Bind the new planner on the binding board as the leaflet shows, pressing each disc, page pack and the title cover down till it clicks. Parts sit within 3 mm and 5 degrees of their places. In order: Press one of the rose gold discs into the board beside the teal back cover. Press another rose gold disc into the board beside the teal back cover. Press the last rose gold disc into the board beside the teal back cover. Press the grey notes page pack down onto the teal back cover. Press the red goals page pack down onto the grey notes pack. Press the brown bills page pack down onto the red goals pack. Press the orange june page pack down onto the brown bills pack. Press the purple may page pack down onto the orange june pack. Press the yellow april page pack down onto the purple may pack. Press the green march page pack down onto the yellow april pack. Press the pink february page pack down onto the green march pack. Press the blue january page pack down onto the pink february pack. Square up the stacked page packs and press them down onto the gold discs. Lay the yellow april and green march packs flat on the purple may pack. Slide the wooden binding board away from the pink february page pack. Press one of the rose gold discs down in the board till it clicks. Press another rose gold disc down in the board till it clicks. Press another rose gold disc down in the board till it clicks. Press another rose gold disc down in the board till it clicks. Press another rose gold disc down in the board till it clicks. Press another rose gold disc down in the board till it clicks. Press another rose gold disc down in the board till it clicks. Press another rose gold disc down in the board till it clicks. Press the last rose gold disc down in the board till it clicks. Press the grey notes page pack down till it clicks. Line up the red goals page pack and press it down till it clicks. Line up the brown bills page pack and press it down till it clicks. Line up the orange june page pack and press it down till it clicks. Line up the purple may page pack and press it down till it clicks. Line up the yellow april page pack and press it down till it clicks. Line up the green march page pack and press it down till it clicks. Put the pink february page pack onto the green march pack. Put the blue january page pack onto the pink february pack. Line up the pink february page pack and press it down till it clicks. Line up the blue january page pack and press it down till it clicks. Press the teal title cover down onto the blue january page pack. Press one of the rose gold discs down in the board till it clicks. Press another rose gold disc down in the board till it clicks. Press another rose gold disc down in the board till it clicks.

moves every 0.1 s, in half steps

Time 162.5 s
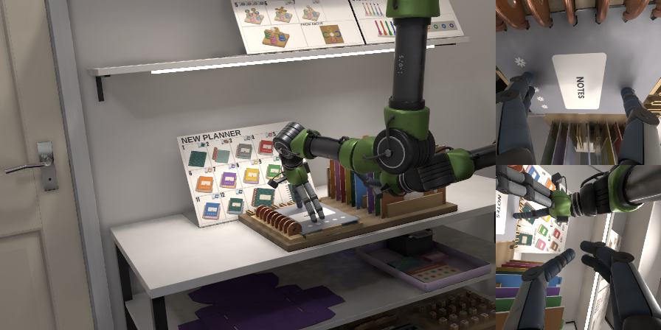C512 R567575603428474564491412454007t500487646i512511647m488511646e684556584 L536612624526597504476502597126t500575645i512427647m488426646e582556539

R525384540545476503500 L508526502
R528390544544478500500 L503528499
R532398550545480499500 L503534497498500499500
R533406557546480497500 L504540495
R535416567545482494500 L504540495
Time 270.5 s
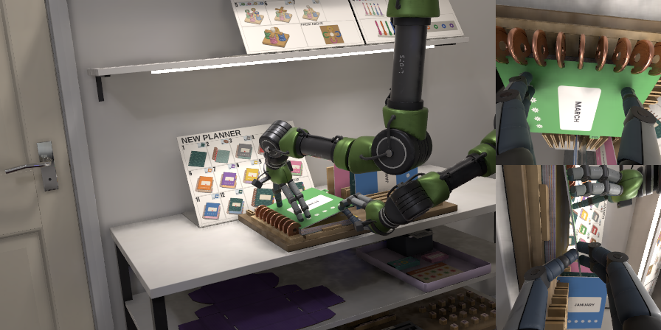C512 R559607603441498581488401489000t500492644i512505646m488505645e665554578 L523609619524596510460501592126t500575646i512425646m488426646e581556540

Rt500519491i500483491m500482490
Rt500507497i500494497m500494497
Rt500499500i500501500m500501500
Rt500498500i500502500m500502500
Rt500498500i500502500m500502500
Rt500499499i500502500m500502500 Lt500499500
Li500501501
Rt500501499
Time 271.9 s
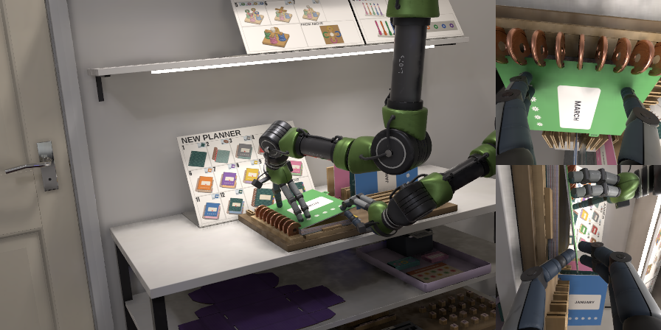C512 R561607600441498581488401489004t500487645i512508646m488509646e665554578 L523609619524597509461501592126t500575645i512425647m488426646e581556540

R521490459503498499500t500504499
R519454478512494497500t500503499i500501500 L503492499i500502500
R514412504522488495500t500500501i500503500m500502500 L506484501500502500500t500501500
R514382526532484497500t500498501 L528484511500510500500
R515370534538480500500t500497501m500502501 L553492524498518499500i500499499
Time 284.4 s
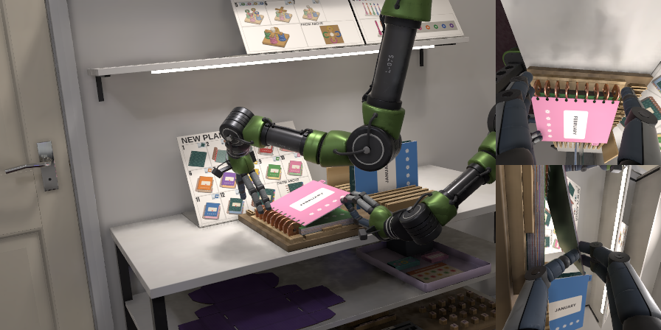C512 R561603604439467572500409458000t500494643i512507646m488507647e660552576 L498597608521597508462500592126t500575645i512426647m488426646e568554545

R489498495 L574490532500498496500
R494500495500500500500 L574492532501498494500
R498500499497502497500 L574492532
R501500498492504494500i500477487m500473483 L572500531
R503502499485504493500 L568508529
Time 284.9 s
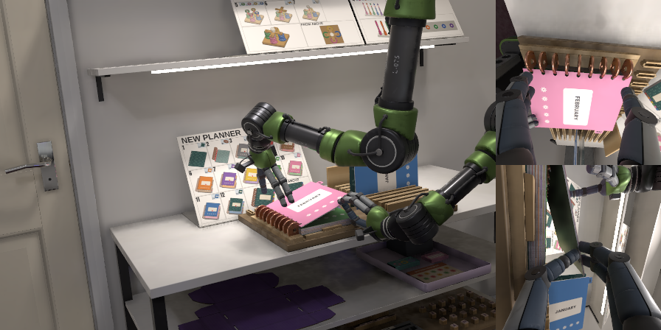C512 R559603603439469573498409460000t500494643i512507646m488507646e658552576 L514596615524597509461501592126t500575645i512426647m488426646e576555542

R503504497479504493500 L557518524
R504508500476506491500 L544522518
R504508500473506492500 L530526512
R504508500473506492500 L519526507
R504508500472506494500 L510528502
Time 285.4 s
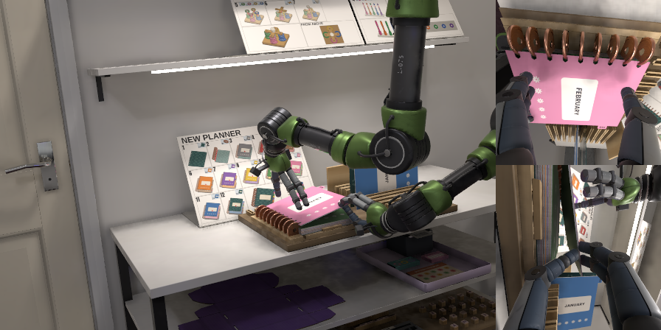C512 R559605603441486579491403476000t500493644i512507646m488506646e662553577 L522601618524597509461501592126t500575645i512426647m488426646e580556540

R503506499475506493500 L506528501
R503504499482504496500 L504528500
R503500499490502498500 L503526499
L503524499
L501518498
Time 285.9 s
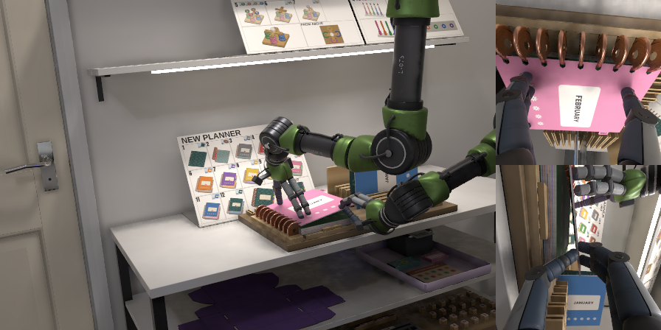C512 R560606603443498582488401489000t500493644i512506646m488506646e664554578 L523607619524597509461501592126t500575645i512426647m488426646e581556540

L503512499
Li500501500
L503504499
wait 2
Rt500513494i500489495m500487493 Li500502500
Rt500499500i500499500m500499500
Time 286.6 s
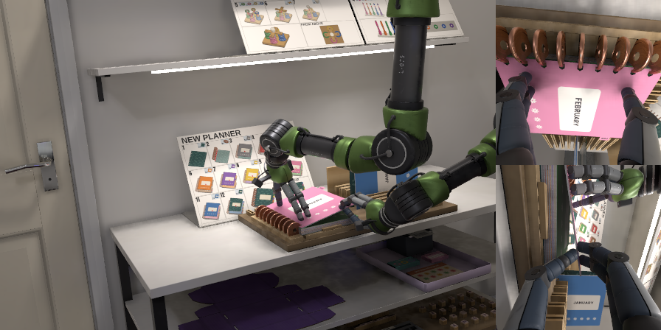C512 R560606603443498582487401489000t500492644i512505645m488506646e664553578 L523608619524597509461501592126t500576645i512425646m488426646e581556540

Rt500499500i500501500m500501500 Lt500499501i500502501
Rt500498500i500503500m500503500 Li500502501
hold
hold
Li500503501
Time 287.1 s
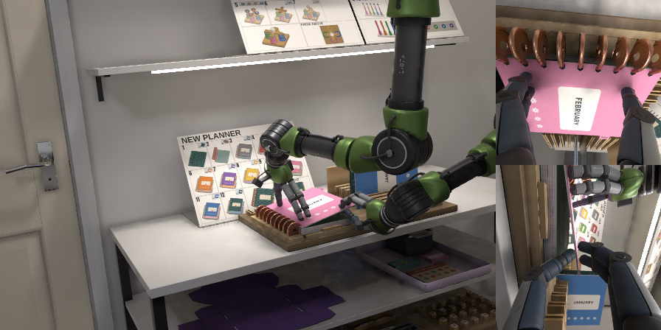C512 R560606603443498582488401489003t500488645i512508646m488509646e664554578 L523608619524597510461500592126t500576646i512425646m488426646e581556539

Rt500501499 Lt500498500
R502500496
R504500491
R509502484t500502499 Li500503502
R513502477
R517502468
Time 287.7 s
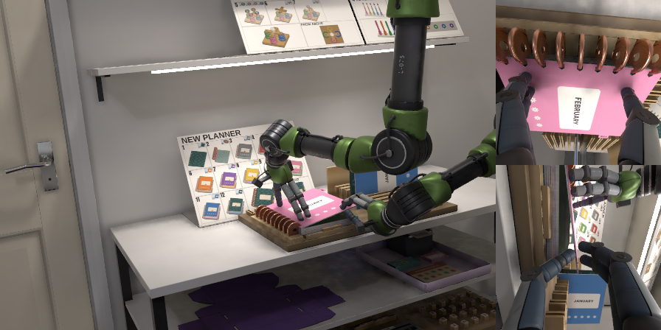C512 R561607601443498582488401489004t500487645i512508646m488509646e665554578 L523608619524597509461501592126t500575645i512425646m488426646e581556540

R522498457t500503499 Lt500499501
R522476466507496499500t500503499 L503496499
R520438490520490496500t500501500i500502500m500502500 L503486499i500503501
R515406511533482495500t500499501i500503500 L515482507500504500500t500501500
R513392519538476498500t500498502i500503501m500502501 L540488518500514500500i500500499
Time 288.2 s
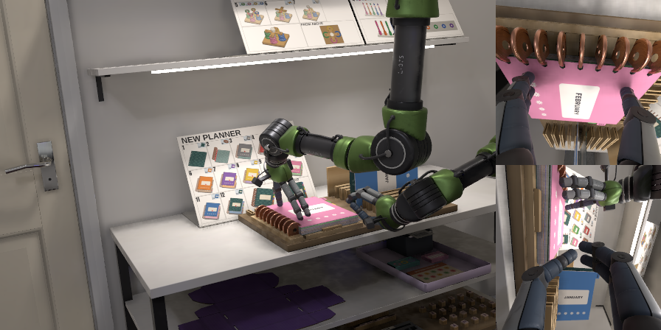C512 R564599596438492578486403480003t500489644i512510646m488510646e671555579 L523607619524597509461501592126t500574646i512428648m488426646e581556540

R513392519542474500500t500498501m500502501 L564498529498522499500i500498499
R514396517543474502500 L575504532499526497500i500497499
R516398518543474502500t500499500 L563510527499522497500
R519402520542474504500 L539518516
R522404523542474504500 L517524506
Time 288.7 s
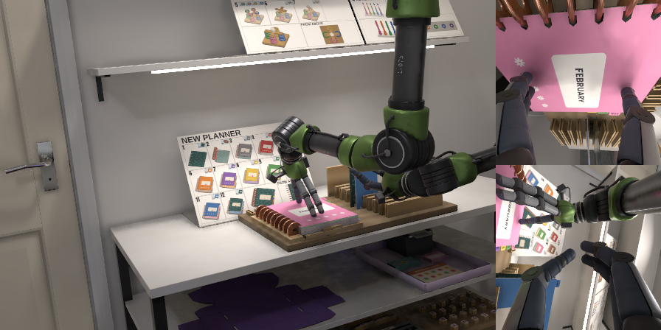C512 R566576600425472560493413450007t500487645i512512647m488512647e686556585 L535609624526596504476503597126t500575646i512426647m488426646e582556540

R525406527543476502500 L506526501
R527410532544476500500 L503528497
R529414542543478498500 L503536497t500500499
R532420550544478496500 L503536497i500503501
R538426557544480491500 L504536495t500501499
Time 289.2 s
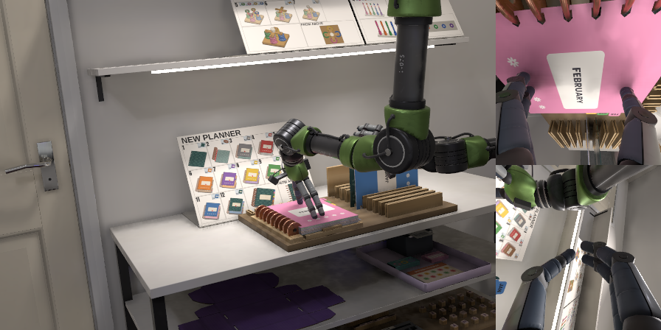C512 R572557607416457534504433426007t500487645i512512647m488512647e703554587 L535610625525597505476501597126t500574646i512422645m488426646e581555540

R543432564543482489500 L505528494i500506502
R547436570542482486500 L505514494
R554440578542484484500 L504506495t500502500i500507503
R563444584541484482500 L504502495i500507503
R572450588540486479500 L505502498
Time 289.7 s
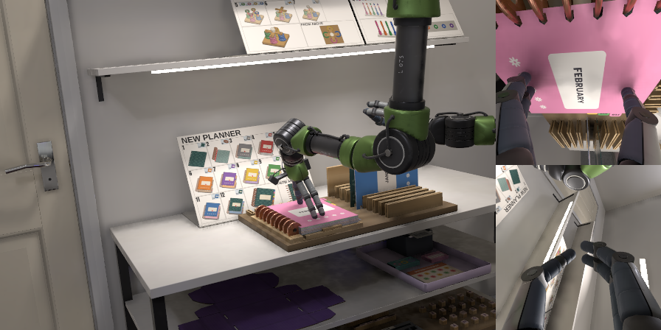C512 R582543621409460509509459409007t500487645i512512647m488512647e717550574 L536609625526597504476502597126t500576645i512424646m488426646e582556540

R578458589539486478500 L509502500
R584470589537486477500 L512502503i500506503
R589486589535486476500 L514502504t500499500
R595500590533486476500 L508496502
R599518587531484475500 L497480497
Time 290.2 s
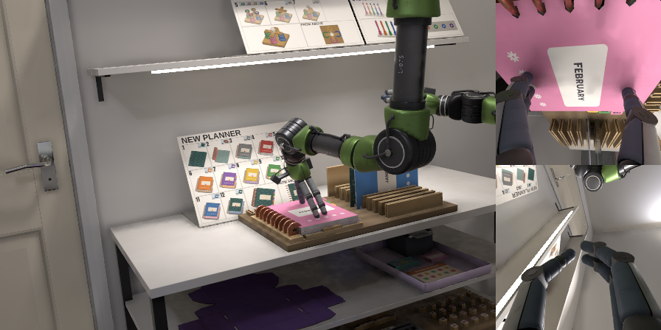C512 R600538640403477490514483402007t500487645i512512647m488512647e703549555 L537609625526596504476503597126t500576645i512427647m488426646e582556540

R601532586529484471500 L475458486
R601548582524482471500 L444436474i500500499
R601558577520482470500 L416430462i500497498
R596568573517480473500 L395444450499496502500i500496498
R591574570514480474500 L385464445500492504500
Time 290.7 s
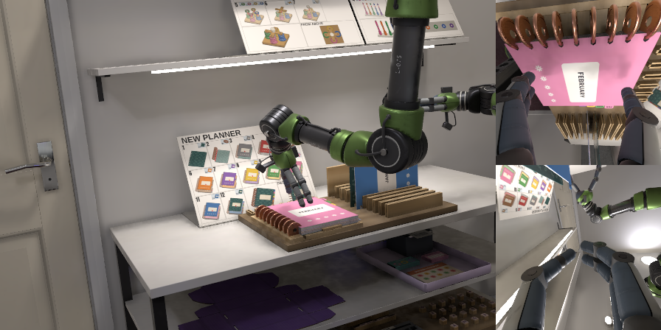C512 R621549657403500476524496403007t500487645i512512647m488512647e685554568 L525598620526596504475502597126t500575645i512428647m488426646e578555542

R584584567512478475500 L380486440500488504500
R575592563508478477500 L375498440499486506500
R559606558507476479500 L375506440499484506500i500499500
R537616548507476485500 L383508444499486506500
R512626532507476490500 L403508453501488507500
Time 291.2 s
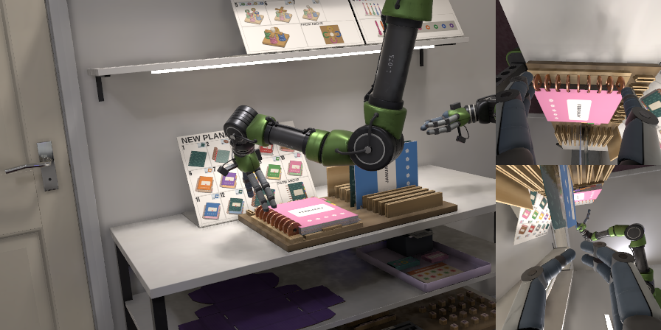C512 R636570670410517460540498408007t500487645i512512647m488512647e685556590 L499597608522597507466501594126t500575645i512426647m488426646e567554546

R495614515505482494500 L428504465500492504500
R491574505504488495500 L461502480500494504500
hold
hold
R502500496
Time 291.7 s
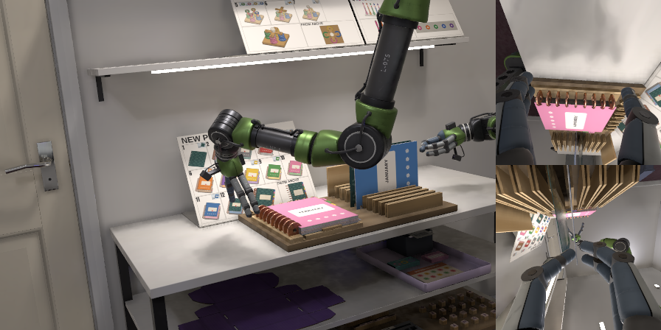C512 R636585673414521453548499412007t500487645i512512647m488512647e686555599 L489598604520598508462500592126t500575645i512426647m488426646e563553546

hold
R501500498
hold
R500500500
R500500500
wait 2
R479500493498502499500
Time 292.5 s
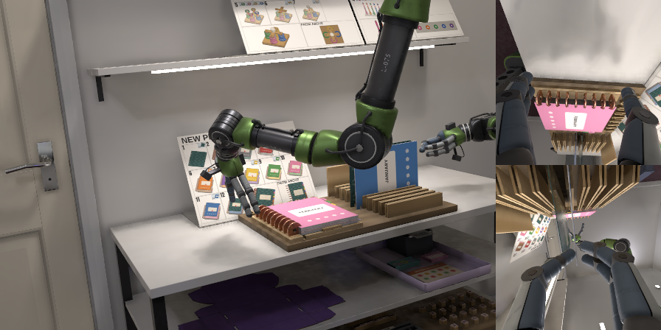C512 R635585673414521453548499412007t500487645i512512647m488512647e686555599 L489598604519598508462500592126t500575645i512426647m488426646e563553546

R462498487496502498500
R453498483496502498500
R461498484
R474500486
R484500491
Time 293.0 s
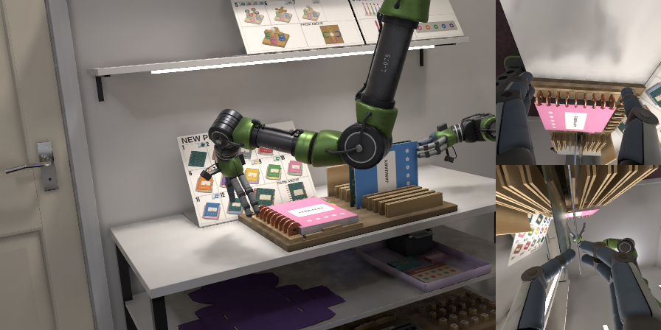C512 R628585670414521454547497412007t500487645i512512647m488512647e684555596 L489598604519598508462500592126t500575645i512426647m488426646e563553546

hold
hold
hold
Rt500504500i500496500m500495500
Rt500505500i500495500
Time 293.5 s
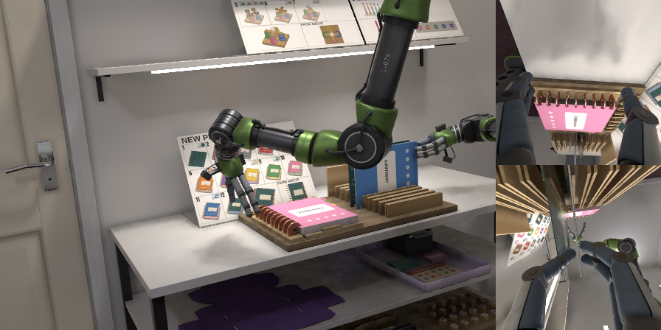C512 R627585670414521454547497412004t500489645i512510647m488510647e684555595 L489598604519598508462500592126t500575645i512426647m488426646e563553546

Ri500495500m500494500
Rt500505500i500495500m500498500
Rt500510495i500491496m500491496
Rt500520488i500483491m500482491
Rt500528481i500477486m500476486
R501498498t500526482
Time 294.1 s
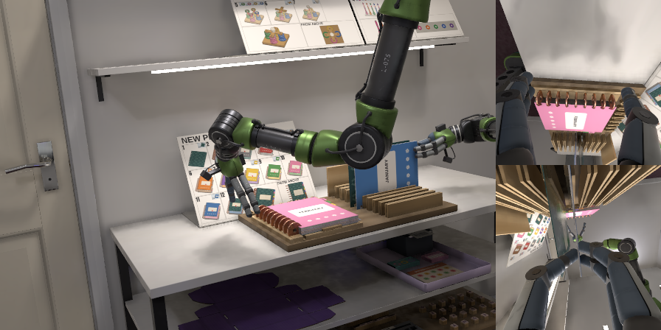C512 R627585670414521454547497412000t500494644i512507646m488507646e684555595 L489598604519598508462500592126t500575645i512426647m488426646e563553546

R501494498t500527483i500477487m500476487
R501484498t500526483
R501468498
R502440501
R500412500
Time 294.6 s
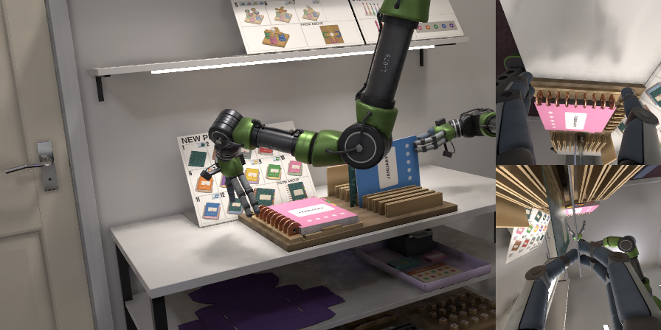C512 R627579670414521454547497412000t500494644i512506646m488507647e684555594 L489598604519598508462500592126t500575645i512426647m488426646e563553546

R498388499
R493374497499500502500
R484368492
R475366488
R460368482
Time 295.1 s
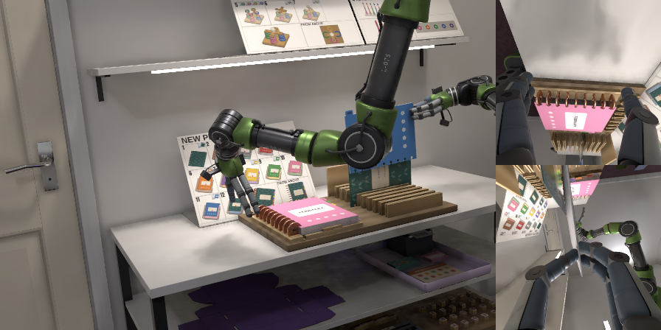C512 R623552669414521454546497412000t500494644i512506646m488507647e684555594 L489598604519598508462500592126t500575645i512426647m488426646e563553546

R450376475498500504500
R446406460490506513500
R449438448482512525500
R454466437476516533500
R457478432475518535500t500526484m500475486
